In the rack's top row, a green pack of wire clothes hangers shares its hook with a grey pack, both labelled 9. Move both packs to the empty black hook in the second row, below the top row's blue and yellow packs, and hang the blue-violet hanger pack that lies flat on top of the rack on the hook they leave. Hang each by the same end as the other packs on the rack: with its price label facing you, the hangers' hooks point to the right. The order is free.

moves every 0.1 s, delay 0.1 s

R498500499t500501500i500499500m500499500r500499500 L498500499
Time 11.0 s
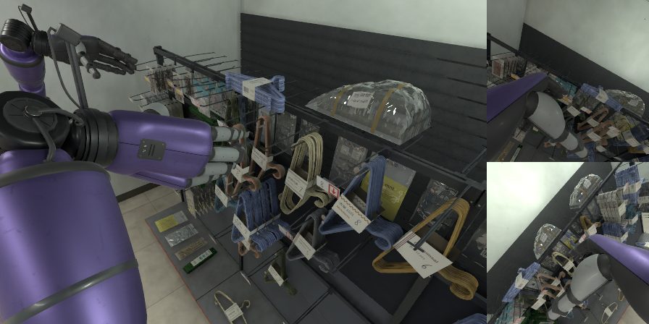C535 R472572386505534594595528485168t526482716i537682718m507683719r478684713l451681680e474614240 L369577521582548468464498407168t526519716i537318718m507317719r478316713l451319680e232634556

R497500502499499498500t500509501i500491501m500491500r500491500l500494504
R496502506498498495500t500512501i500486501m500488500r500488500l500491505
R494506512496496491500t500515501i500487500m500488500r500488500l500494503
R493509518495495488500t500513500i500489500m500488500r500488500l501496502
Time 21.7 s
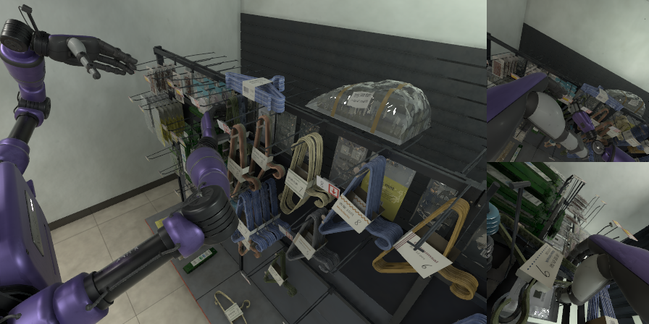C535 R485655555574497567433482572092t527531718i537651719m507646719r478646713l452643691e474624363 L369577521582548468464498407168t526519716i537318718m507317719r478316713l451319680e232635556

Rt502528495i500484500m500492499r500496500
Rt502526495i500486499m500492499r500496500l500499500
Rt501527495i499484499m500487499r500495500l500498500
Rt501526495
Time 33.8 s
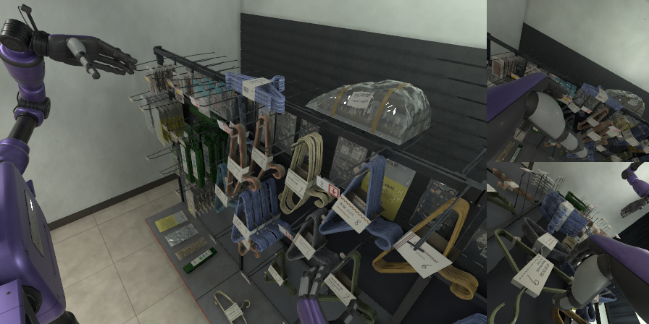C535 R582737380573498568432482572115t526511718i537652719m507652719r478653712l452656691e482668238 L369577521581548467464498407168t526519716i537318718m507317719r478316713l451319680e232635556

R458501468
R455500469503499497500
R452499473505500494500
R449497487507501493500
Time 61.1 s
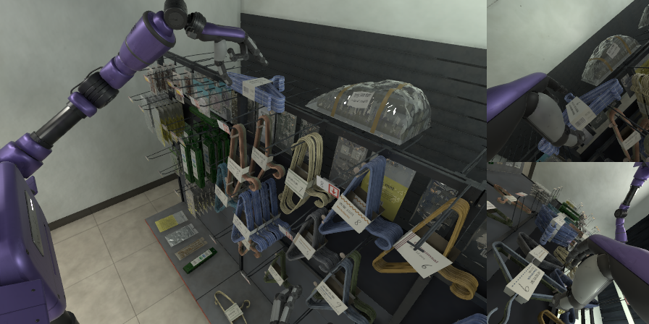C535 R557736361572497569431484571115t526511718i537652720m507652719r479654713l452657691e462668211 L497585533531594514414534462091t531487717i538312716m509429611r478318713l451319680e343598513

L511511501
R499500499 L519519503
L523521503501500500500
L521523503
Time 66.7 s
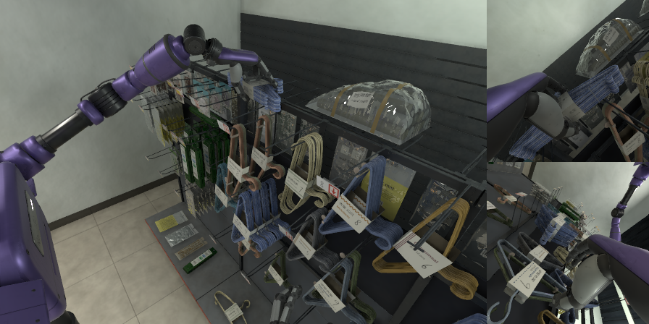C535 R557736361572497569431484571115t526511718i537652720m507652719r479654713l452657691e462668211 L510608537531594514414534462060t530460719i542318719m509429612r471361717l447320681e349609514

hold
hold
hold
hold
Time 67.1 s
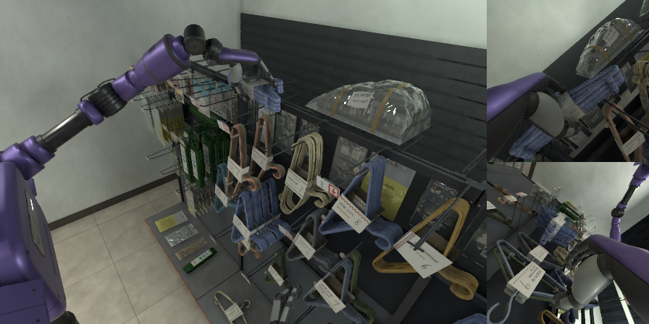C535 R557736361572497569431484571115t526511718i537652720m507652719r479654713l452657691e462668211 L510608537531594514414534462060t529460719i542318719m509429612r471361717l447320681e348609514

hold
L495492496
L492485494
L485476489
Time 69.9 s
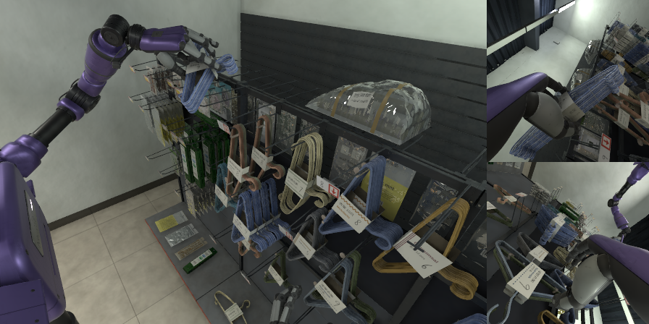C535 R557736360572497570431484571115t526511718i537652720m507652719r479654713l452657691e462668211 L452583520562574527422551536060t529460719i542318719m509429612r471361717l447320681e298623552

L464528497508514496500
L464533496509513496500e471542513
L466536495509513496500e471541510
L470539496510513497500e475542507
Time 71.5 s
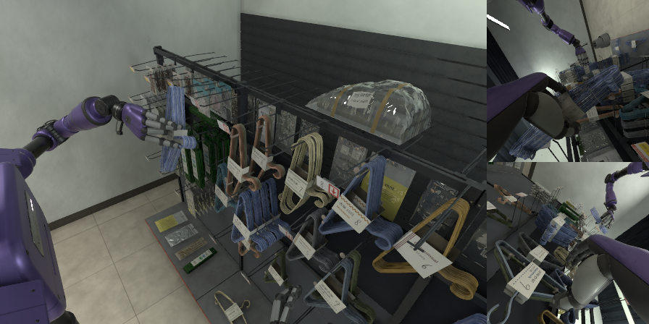C535 R557736361572498570431484571115t526511718i537652720m507652719r479654713l452657691e462668211 L420650519592529526471505596060t530460719i542318719m509429612r471361717l447320681e237677558

L502550512514502498500
L502539510511501499500
L501526507507500500500
L499511503503500501500
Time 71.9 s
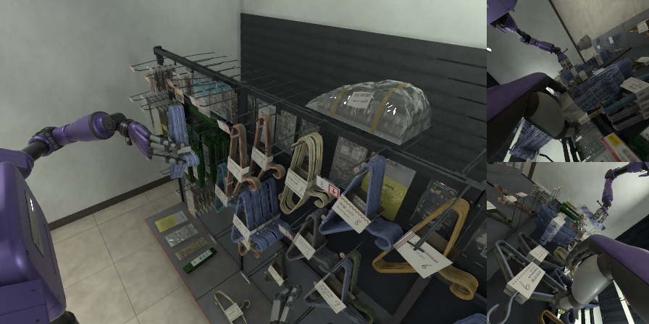C535 R557736361572498570431485571115t526511718i537652720m507652719r479654713l452657691e462668211 L421673524595515527476483595060t530460719i542318719m509429612r471361717l447320681e231684555

hold
L498497499
hold
hold
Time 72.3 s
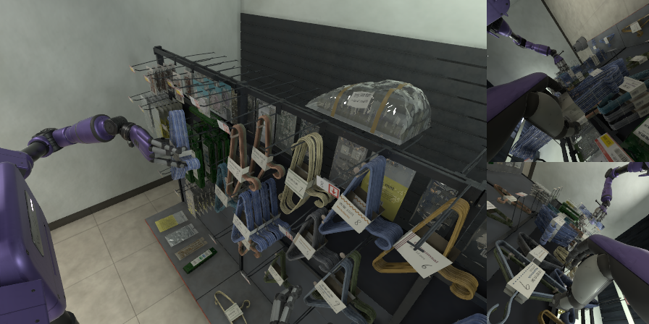C535 R557736360572497569431484571115t526511718i537652720m507652719r479654713l452657691e462668211 L422676525595514527476480595060t530460719i542318719m509429612r471361717l447320681e230685555

hold
L507498505499500501500e525508504
L516498511499499502500
L525498518498499502500
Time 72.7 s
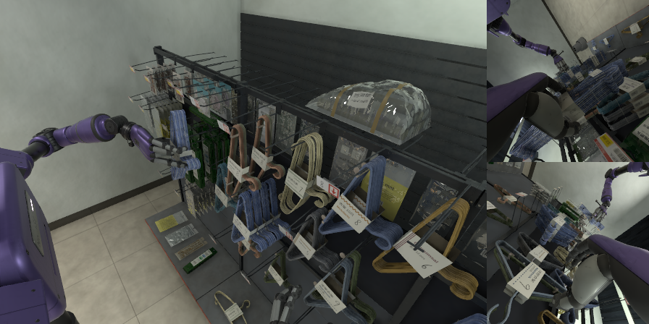C535 R557736360572497569431485571115t526511718i537652720m507652719r479654713l452657691e462668211 L423676526595516528476480595060t530460719i542318719m509429612r471361717l447320681e232685556

L529500521498499502500
L530498522498498502500
L528497521498498502500
L526495519498498502500e546507502
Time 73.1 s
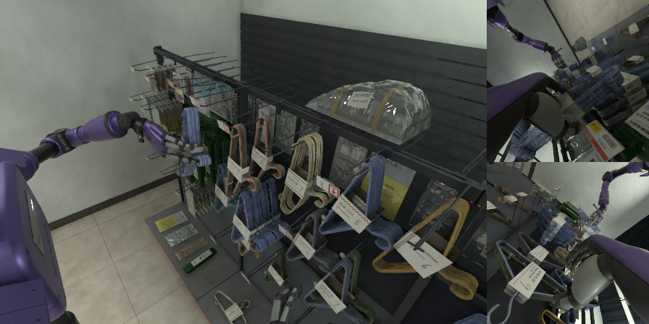C535 R558736361572498569431485571115t526511718i537652720m507652719r479654713l452657691e462668211 L435677535594520528476481595060t530460719i542318719m509429612r471361717l447320681e246688557

L523493517e540502502
L513486510499498500500e532500501
L500481501e520499501
L487481492502498497500
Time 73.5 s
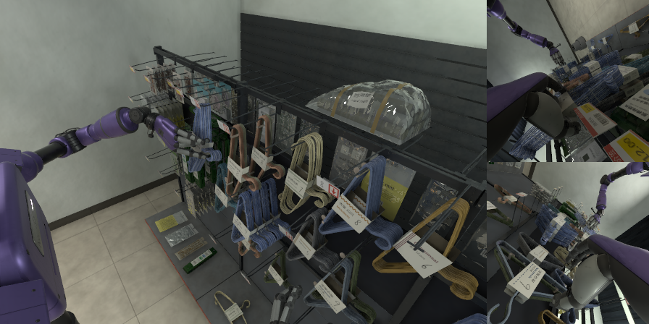C535 R558736361572498569431485571115t526511718i537652720m507652719r479654713l452657691e461668211 L446675543593524528476482595060t530460719i542318719m509429612r471361717l447320681e258688559

L480487485504498494500
L477492482504499493500
L479494483505500493500
L486495484505501495500
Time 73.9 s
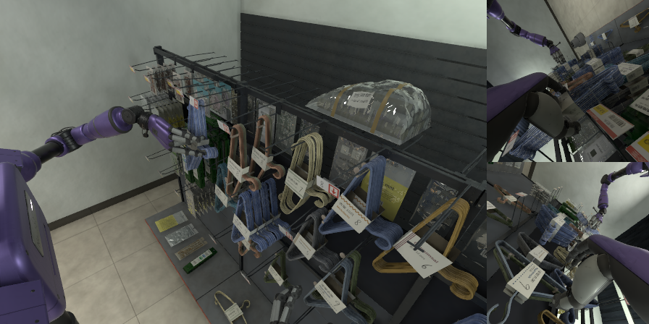C535 R557736360572497570431484571115t526511718i537652720m507652719r479654713l452657691e462668211 L439669538593517531472480594060t530460719i542318719m509429612r471361717l447320681e251687559

L494495483504501498500
L502494482503501501500
L506493483503501502500
L504496489
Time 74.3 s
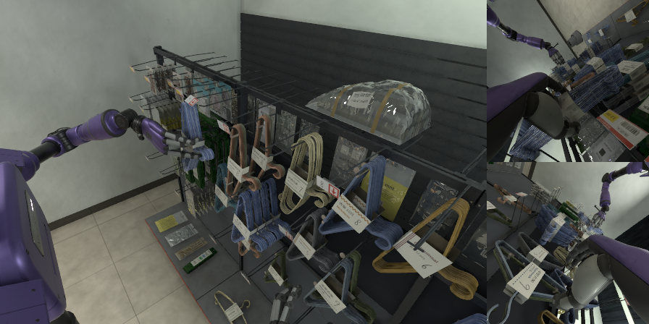C535 R557736361572497569431485571115t526511718i537652720m507652719r479654713l452657691e462668211 L436668532594511532471475592060t530460719i542318719m509429612r471361717l447320681e248686558

L500497495
hold
hold
hold
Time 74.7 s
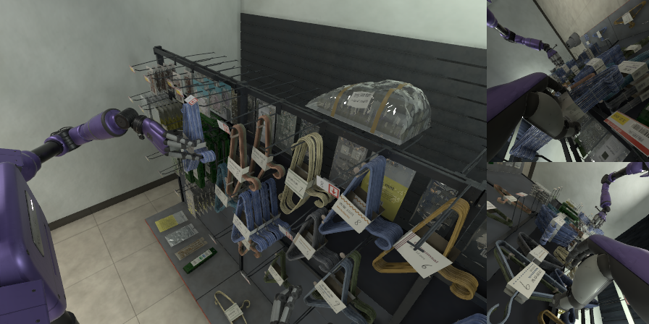C535 R557736361572497570431484571115t526511718i537652720m507652719r479654713l452657691e462668211 L438667529594512532472472592060t530460719i542318719m509429612r471361717l447320681e251686559

hold
hold
hold
hold
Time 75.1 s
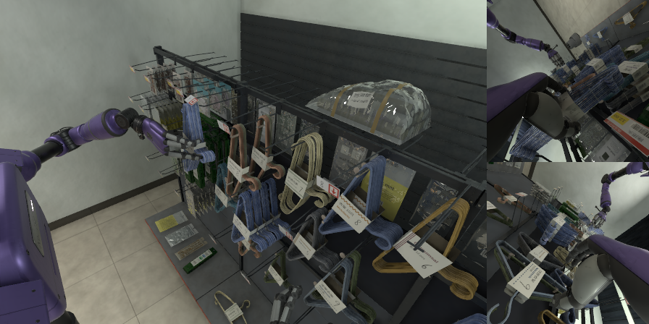C535 R558736360572497569431484571115t526511718i537652720m507652719r479654713l452657691e461668211 L438667529594512531473473592060t530460719i542318719m509429612r471361717l447320681e251686559

hold
hold
hold
hold
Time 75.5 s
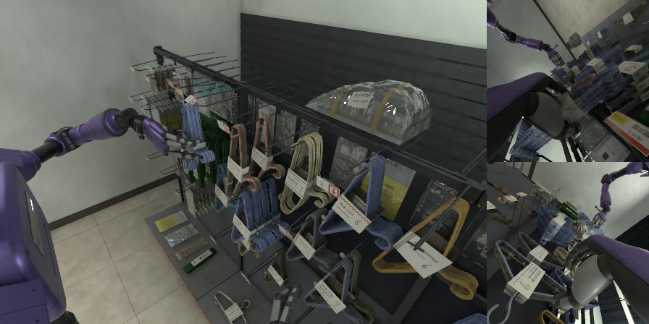C535 R557736361572497569431484571115t526511718i537652720m507652719r479654713l452657691e462668211 L438667529594512531473473592060t530460719i542318719m509429612r471361717l447320681e251686559

hold
hold
hold
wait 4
L507498505
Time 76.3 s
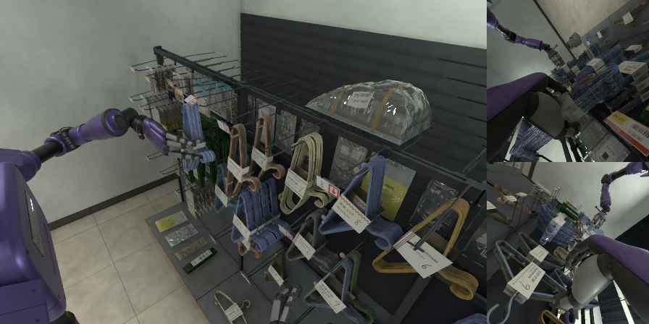C535 R557736361572497569431485571115t526511718i537652720m507652719r479654713l452657691e462668211 L438667529594512531473473592060t530460719i542318719m509429612r471361717l447320681e251686559

L515498511
L521499516e533505500
L521499516
L520497516
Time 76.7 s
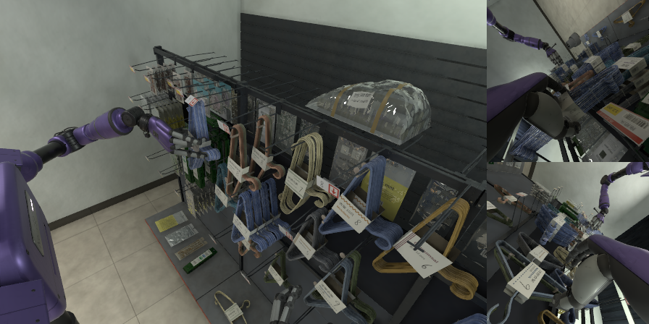C535 R558736361572498569431485571115t526511718i537652720m507652719r479654713l452657691e461668211 L445667534594512531473472592060t530460719i542318719m509429612r471361717l447320681e256686559

L519499514
L519501515500499500500
L518504515
L518505516501499500500
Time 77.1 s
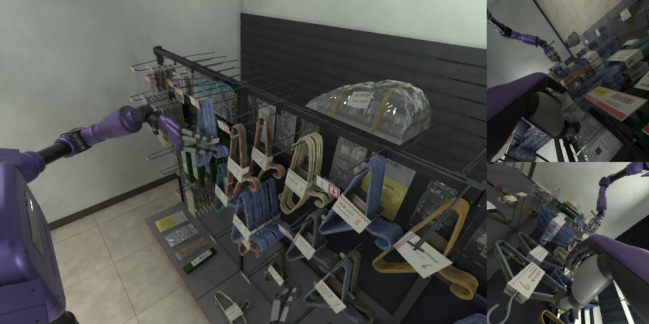C535 R557736360572498569431485571115t526511718i537652720m507652719r479654713l452657691e461668211 L454668542594513531474472592060t530460719i542318719m509429612r471361717l447320681e265688559

L516506515
L512506511
L508507508500499500500
L506507505
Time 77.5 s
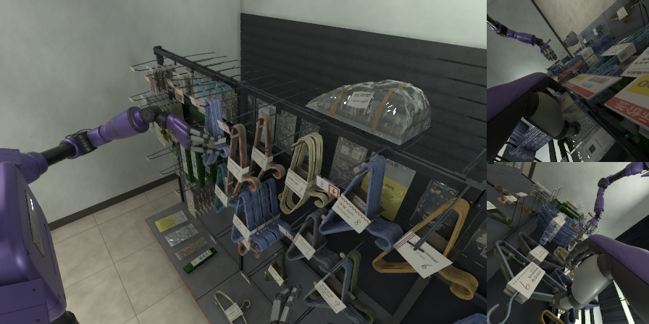C535 R557736361572498569431485571115t526511718i537652720m507652719r479654713l452657691e462668211 L461671548594513531474471592060t530460719i542318719m509429612r471361717l447320681e272690558

L505506504
L502503501
L499501499
hold
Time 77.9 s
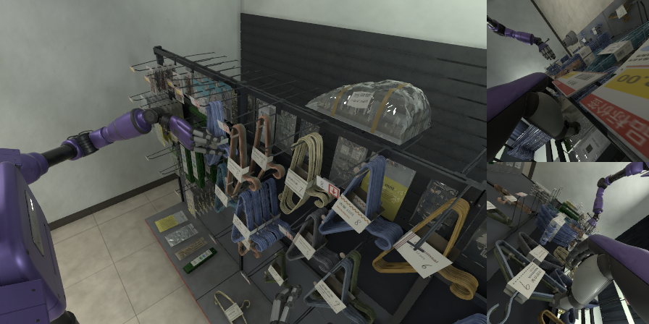C535 R557736361572498569431485571115t526511718i537652720m507652719r479654713l452657691e462668211 L464674550594512531473472592060t529460719i542318719m509429612r470362717l447320681e274691557

hold
Lt497513500i501492497r499487500
Lt494528500i502494498r500486500
Lt495526499r501485500
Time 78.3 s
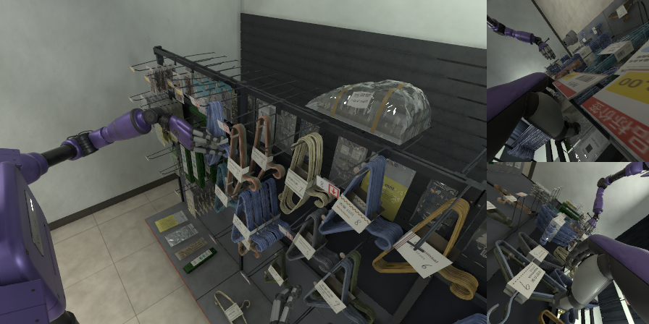C535 R557736361572497569431485571115t526511718i537652720m507652719r479654713l452657691e462668211 L464674550594512532473472592066t528465719i542317718m509429612r470357717l447320680e274692557

Lt496526498i502494498r501485500
L498499499501500500500t498510499i499492497r500486499
Lt499502500i497492497r501485499
Lt500496500i496494497r503485498
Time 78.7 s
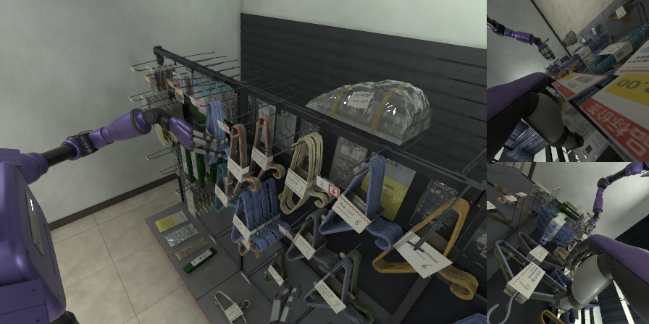C535 R557736360572497569431484571115t526511718i537652720m507652719r479654713l452657691e462668211 L464674550594513532473471592099t523494718i543308715m509429612r472337717l449319680e274692557

Li497498499r504485497
L499498499i498497499r503486497
Li499494498
Li499498499r501496499
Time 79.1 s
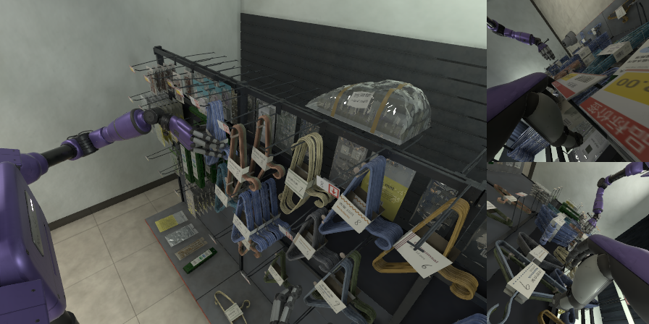C535 R557736360572497569431484571115t526511718i537652720m507652719r479654713l452657691e462668211 L464674550594513532473471592097t523490718i539305714m509429612r477318713l451319680e274691557

hold
Lr501500500
L497499498e512502498
L491499493e506501499
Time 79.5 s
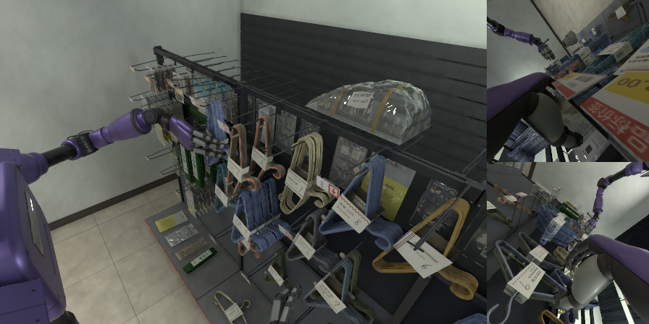C535 R557736360572497569431484571115t526511718i537652720m507652719r479654713l452657691e462668211 L464674550594513532473471592097t523490718i538304713m509429612r478316713l451319680e274691557

L483498488e498501500
L476497483
L471497479
L468498476
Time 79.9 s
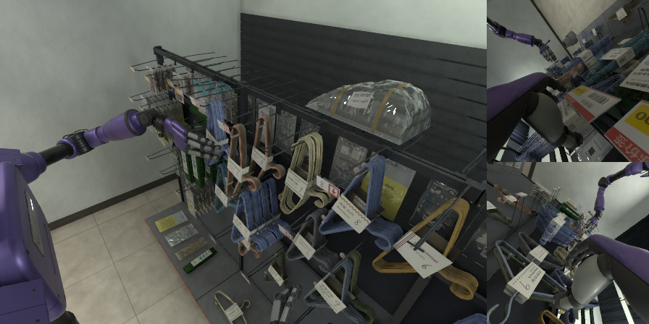C535 R557736360572497570431484571115t526511718i537652720m507652719r479654713l452657691e462668211 L456674544594512532472471592097t523490718i538304713m509429612r478316713l451319680e268690558

L466499474
L464499472
L463499472
L464499473e483498499
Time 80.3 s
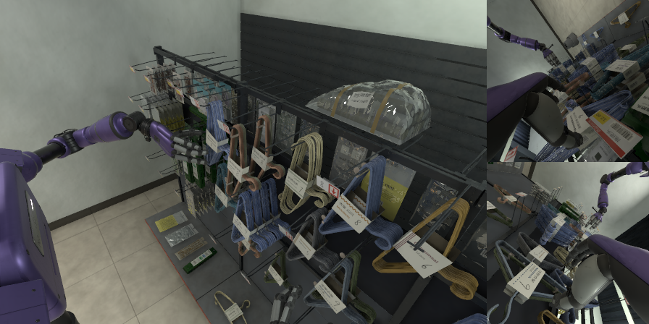C535 R557736361572497570431484571115t526511718i537652720m507652719r479654713l452657691e462668211 L442674533594512533472471592097t523490718i538304713m509429612r478316713l451319680e255689558

L467499474e485497499
L474499480e492499499
L482499486e498501500
L491499493
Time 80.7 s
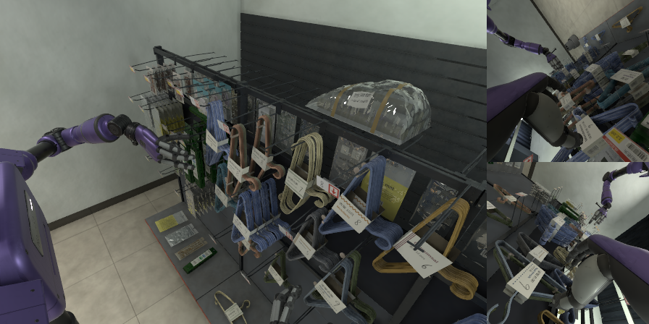C535 R557736360572497570431484571115t526511718i537652720m507652719r479654713l452657691e462668211 L429673523594512533472471591097t523490718i538304713m509429612r478316713l451319680e242686558

hold
hold
hold
L498499499
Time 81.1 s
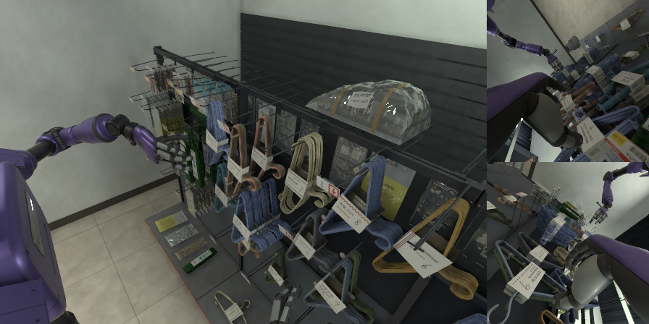C535 R557736361572497569431484571115t526511718i537652720m507652719r479654713l452657691e462668211 L428674522594513532473471592097t523490718i538304713m509429612r478316713l451319680e240685557

hold
hold
hold
hold
hold
